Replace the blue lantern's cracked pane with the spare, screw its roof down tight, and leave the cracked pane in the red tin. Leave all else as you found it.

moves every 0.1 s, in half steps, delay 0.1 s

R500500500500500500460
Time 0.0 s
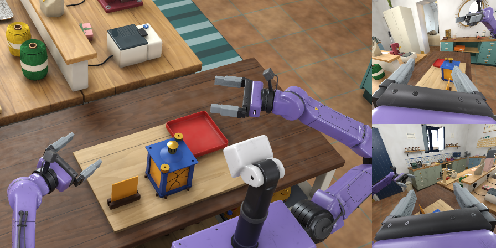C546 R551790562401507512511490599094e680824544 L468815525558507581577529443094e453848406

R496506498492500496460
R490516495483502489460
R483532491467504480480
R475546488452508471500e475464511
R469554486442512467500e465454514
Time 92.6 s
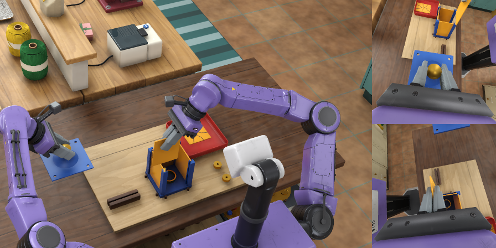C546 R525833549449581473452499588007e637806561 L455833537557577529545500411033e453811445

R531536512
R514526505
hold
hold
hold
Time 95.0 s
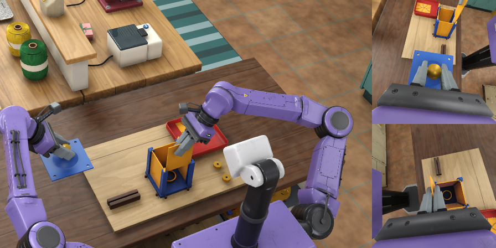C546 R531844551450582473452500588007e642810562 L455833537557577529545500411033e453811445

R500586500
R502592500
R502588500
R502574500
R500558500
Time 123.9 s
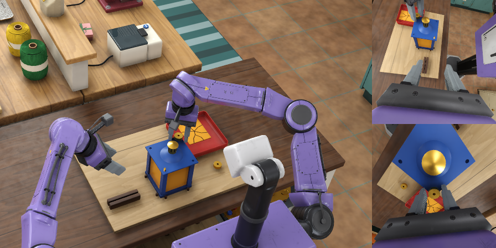C546 R533856579500600500401500489038e615803559 L489829527556577529546500411056e454810430

R500500500500450500500
R500500500500538500500
R500500500500604500500
R500500500500632500500e496492494
R500500500500640500500
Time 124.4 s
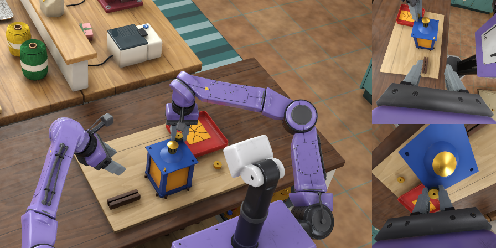C546 R533856579500600500400500507025e615803559 L489829527556577529546500411056e454810430

R500500500498642500500
R502500500498642500500
R502500500498640500500
R502500500500640500500
R502500500500640500500
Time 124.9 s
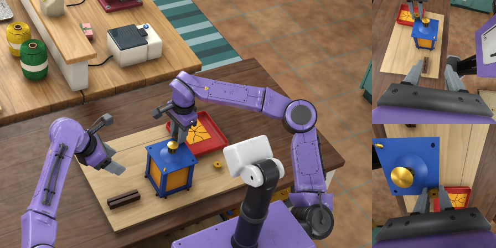C546 R533856579500600500454500589025e615802558 L489829527556577529546500411056e454810430

R502500498498642500500
R502500498498642500500
R502500498498642500500
R502500498498642500500
R502500498498640500500
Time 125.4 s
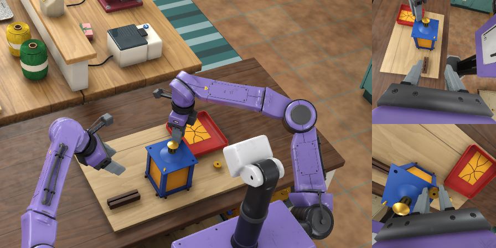C546 R533856579500600500553500585025e614802558 L489829527556577529546500411056e454810430

R502500498498640500500
R502500498498640500500
R500500498500642500500
R500500496500642500500
R500500496500642500500
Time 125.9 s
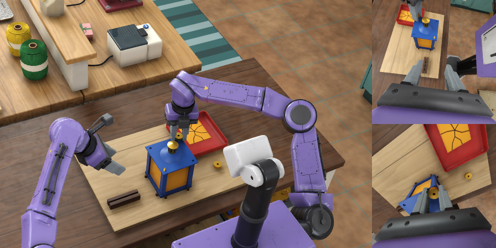C546 R533856579500600500600500499025e614801558 L489829527556577529546500411056e454810430

R500500496500640500500e500492494
R500500498500640500500
R500500498500640500500
R500500498500640500500
R500500498500642500500
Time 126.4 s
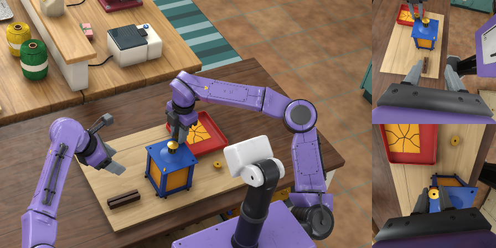C546 R533856579500600500551500414025e614800557 L489829527556577529546500411056e454810430

R500500498500642500500
R500500498500642500500
R500500498500634500500
R500500498500594500500
R500500500500550500500
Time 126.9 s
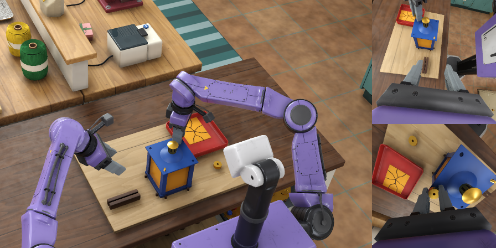C546 R533856579500600500458500409025e614799556 L489829527556577529546500411056e454810430

R500500500500518500500
hold
hold
hold
R500500500500456500513
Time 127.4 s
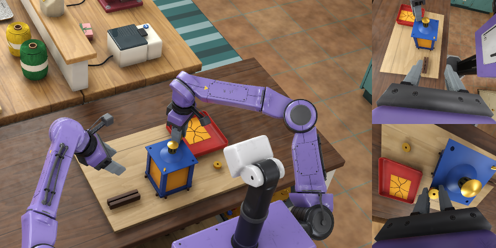C546 R533856579500600500451500413025e614799556 L489829527556577529546500411056e454810430

R498500500500414500500
R498500500500380500500
R500498500500372500500
R502498500500368500500
R502500500500368500500
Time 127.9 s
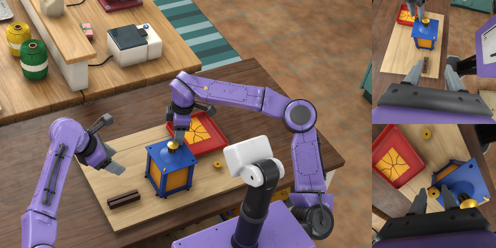C546 R533856579500600500525500403038e614800557 L489829527556577529546500411056e454810430

R500500498500368500500
R500500500500368500500
R500500500500368500500
R500500500500368500500
R500500500500368502500
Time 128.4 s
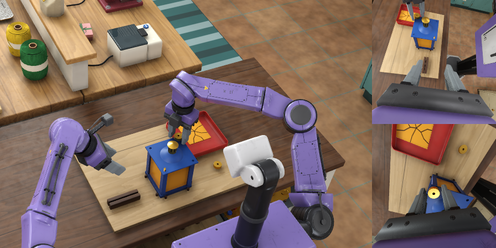C546 R533856579500600500594500465038e614801558 L489829527556577529546500411056e454810430

R500500500500366502500
R500500500500366500500
R500500500500368500500
R500500500500368500500
R500500498500368500500
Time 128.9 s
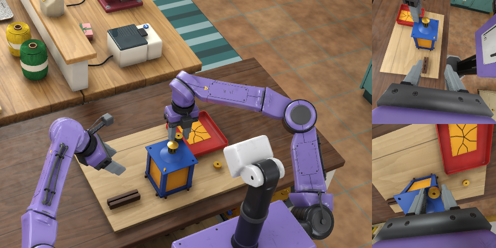C546 R533856579500600500582500558038e614802558 L489829527556577529546500411056e454810430

R500500500500368500500
R502500500500368500500
R500500500500368500500
R500500500500368502500
R500500500500368502500
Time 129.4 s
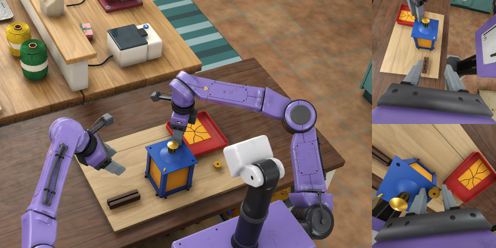C546 R533856579501600500499500600038e614803559 L489829527556577529546500411056e454810430

R500500500500366500500
R500498500500366500500
R500498500500368500500
R500498500500368500500
R502500500500382500474
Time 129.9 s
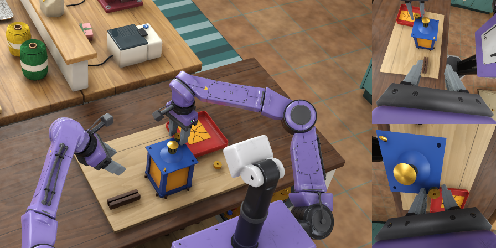C546 R533856579500600500417500556038e614803559 L489829527556577529546500411056e454810430

R502500500500452500500
R500500500500534500500e500494496
R500500500500596500500
R500500500500620500500
R500500500500626500500
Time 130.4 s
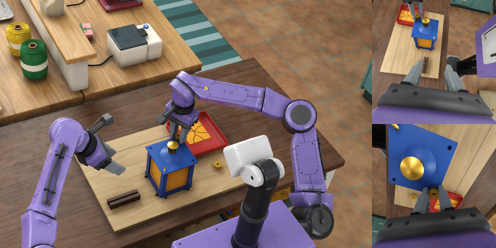C546 R533856579500600500427500568025e614802559 L489829527556577529546500411056e454810430

R502500500500628500500
R502500498500630500500
R502500498500630500500
R502500498500628500500
R502500498500628500500
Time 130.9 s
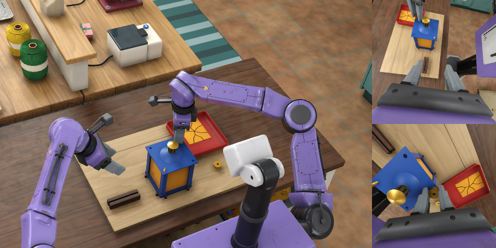C546 R533856579500600500511500599025e614802558 L489829527556577529546500411056e454810430

R502500498500628500500
R502500498500630500500
R500500498500628500500
R500500498500628500500
R500500498500628500500
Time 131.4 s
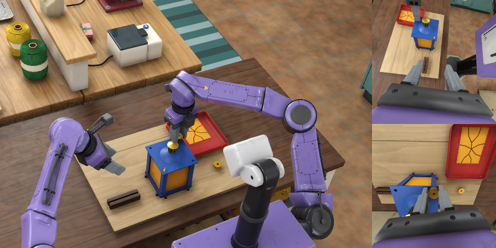C546 R533856579500600500587500550025e614802558 L489829527556577529546500411056e454810430

R500500498500630500500e500492494
R500500498500630500500
R500500498500624500500
R500500498500604500500
R500500498500582500500
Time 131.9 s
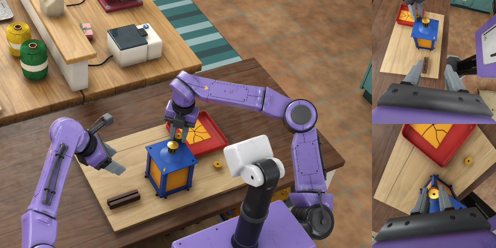C546 R533856579500600500593500463025e614801557 L489829527556577529546500411056e454810430

R500500498500566500500
R500500498500560500500
R500500498500556500500
R500500498500556500500
R500500498500556500500
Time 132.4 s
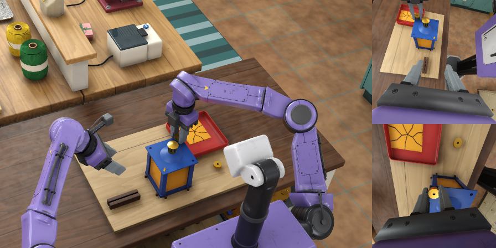C546 R533856579500600500567500426025e614800557 L489829527556577529546500411056e454810430

R498500498500556500500
R500500500500494500500
hold
hold
hold
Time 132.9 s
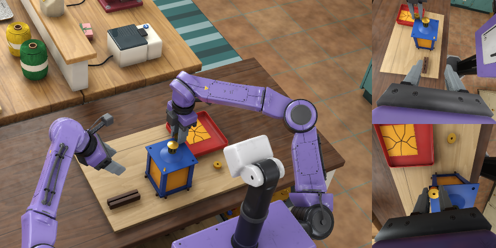C546 R533856579500600500562500421025e614800557 L489829526556577529546500411056e454810430

hold
R500500500500514500500
R500500500500528500500
R500500500500528500500
hold
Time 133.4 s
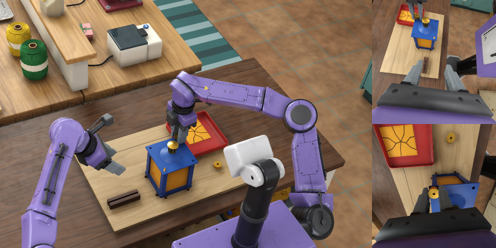C546 R533856579500600500554500416025e614800557 L489829527556577529546500411056e454810430

hold
hold
hold
R500500500500504500517
hold
hold
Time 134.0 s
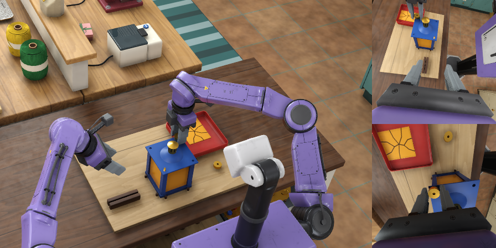C546 R533857579500600500552500414042e614800557 L489829527556577529546500411056e454810430

hold
R502492500500492500500
R502476500500478500500
R508462500500458500500
R518454499500440500500
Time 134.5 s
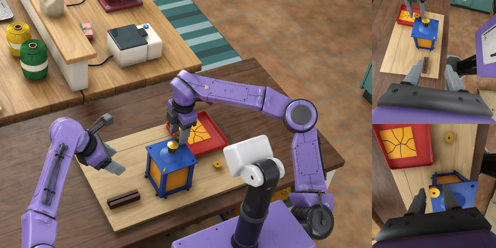C546 R533854579500600500557500418042e614800557 L489829527556577529546500411056e454810430

R538460500500426500500
R560474502500418500500
R576488504500416500500
R584498503500416500500
R582506503500416500500
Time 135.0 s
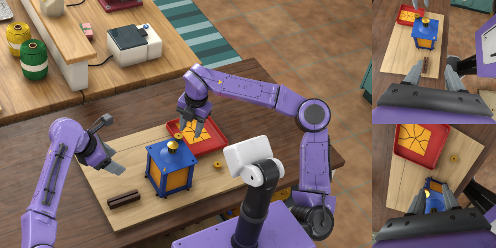C546 R545848580500600500594500466042e626798556 L489829527556577529546500411056e454810430

R576514502500416500500
R570522502500416498500
R562532502500416498500
R554544503500416498500
R544554503500416500500
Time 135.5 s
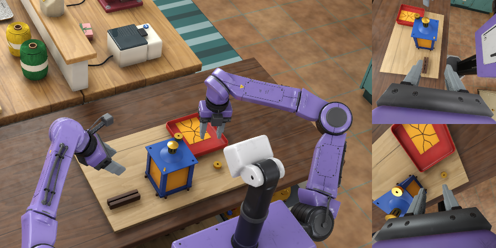C546 R560853580500600500596500527042e641801556 L489829527556577529546500411056e454810430

R536566502500416500500
R530574500500416500500
R524578499500416500500
R522580499500418500500
R518572501500426500500
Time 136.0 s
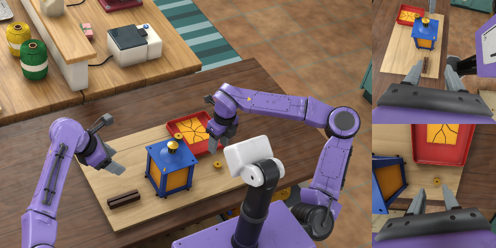C546 R566869580500600500563500577042e647807559 L489829527556577529546500411056e454810430

R516560501500440500500
R512542501500456500500
R506524500
R502512498500488500500
hold
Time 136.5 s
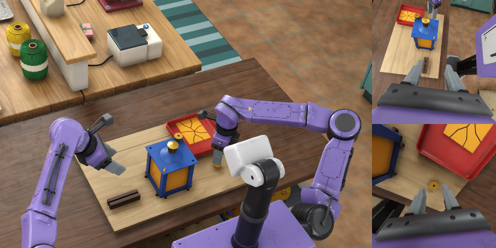C546 R568877581500600500537500593042e649811560 L489829527556577529546500411056e454810430

hold
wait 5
R500520500500500500497
R500540500
R500556500
R500554502
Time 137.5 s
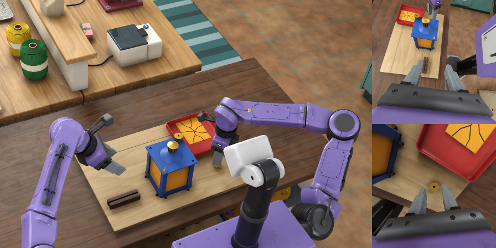C546 R568882580500600500536500593039e649813561 L489829526556577529546500411056e454810430

R500540500
hold
hold
hold
hold
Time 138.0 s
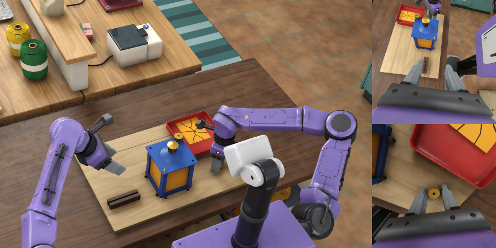C546 R568888580500600500536500593039e648814562 L489829526556577529546500411056e454810430

R500500502500500500473
hold
R500500500
hold
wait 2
R500476500500484500500
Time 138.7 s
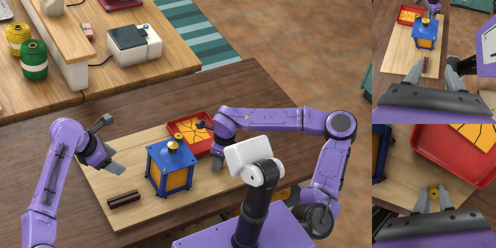C546 R568888581500600500536500593026e648814562 L489829527556577529546500411056e454810430

R498448498500468500500
R492412494500444500500
R487386489500428500500
R481370485500418500500
R479366483500414500500
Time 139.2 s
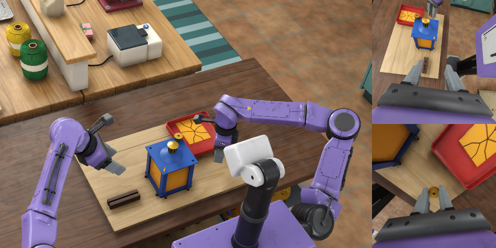C546 R567870579500600500498500600026e648807559 L489829527556577529546500411056e454810430

R473370478500414500500
R469378476500412500500
R458394467500412500500
R446412459500412500500
R431436448500412500500
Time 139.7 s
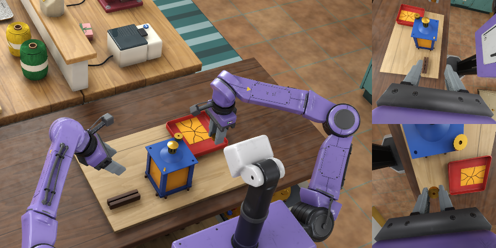C546 R559846574500600500439500579026e641797554 L489829527556577529546500411056e454810430

R418458437500412500500
R406478428500412500500
R398492422500412500500
R393498418500414502500
R393504418500414502500
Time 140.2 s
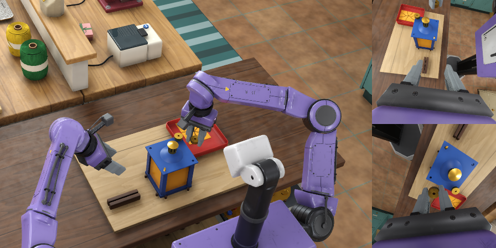C546 R540840559501600500404501527026e623793552 L489829527556577529546500411056e454810430

R402514424500414502500
R418528435500416502500
R444544457500428502500
R469552476500444502500
R488544491500464500500
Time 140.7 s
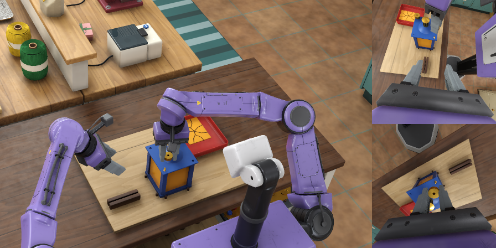C546 R524846546500600500404500471026e608795551 L489829526556577529546500411056e454810430

R498526498500480500500
R500510500
hold
hold
hold
hold
